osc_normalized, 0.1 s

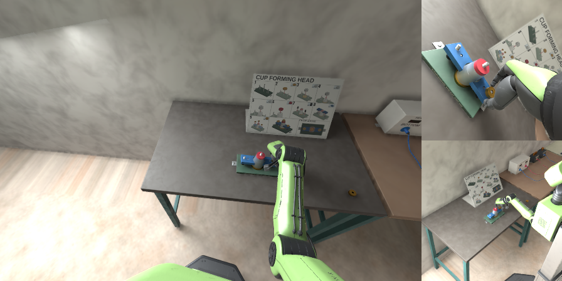R 614 -147 69, 11 -26 -96, 92 40 0, 23, tips 15 21 124, 15 74 125, 6 43 74, -10 40 66. Base. Camera 123 19 752, 60 15 -78, 25 -97 0

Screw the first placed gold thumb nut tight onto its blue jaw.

[0.000, 0.000, 0.000, 0.000, 0.000, 0.000, 0.64, 0.000, 0.039, -0.003, 0.003, -0.024, -0.002, 0.000, 0.000, 0.000, 0.000, 0.000, 0.000, 0.000, 0.000, 0.000]
